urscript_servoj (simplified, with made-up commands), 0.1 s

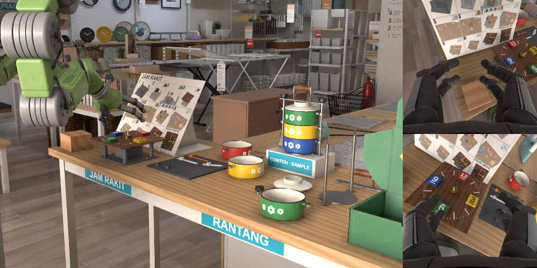R joints -30 -52 56 102 -3 -74 122, 462 -82 163, 75 2 -66, 24 -94 24, 107, tips 18 -61 147, 18 62 147, -18 62 147, -18 -61 147. L joints 25 -29 77 60 73 -97 61, 568 235 207, 61 -46 -64, -60 -80 0, 40, tips 18 28 146, 18 -28 146, -18 -28 146, -18 28 146. Torso joints 761. Base. Camera -736 -1157 462, 82 53 -22, 54 -84 0
right: servoj([-0.5185, -0.9006, 0.9817, 1.7727, -0.0475, -1.2911, 2.1373])
right: rq_move(38)
right: set_thumb([0.018, -0.061, 0.147])
right: set_index([0.018, 0.062, 0.147])
right: set_middle([-0.018, 0.062, 0.147])
right: set_ring([-0.018, -0.061, 0.147])
left: servoj([0.4304, -0.5109, 1.3417, 1.0408, 1.2711, -1.7009, 1.0708])
left: rq_move(174)
left: set_thumb([0.018, 0.028, 0.146])
left: set_index([0.018, -0.028, 0.146])
left: set_middle([-0.018, -0.028, 0.146])
left: set_ring([-0.018, 0.028, 0.146])
set_torso([0.761])
set_base([0.000, 0.000, 0.0000])

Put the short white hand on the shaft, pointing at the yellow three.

right: servoj([-0.5232, -0.8582, 1.0061, 1.7098, -0.0750, -1.3768, 1.8231])
right: rq_move(69)
right: set_thumb([0.018, -0.056, 0.147])
right: set_index([0.018, 0.051, 0.147])
right: set_middle([-0.018, 0.051, 0.147])
right: set_ring([-0.018, -0.050, 0.147])
left: set_thumb([0.019, 0.028, 0.146])
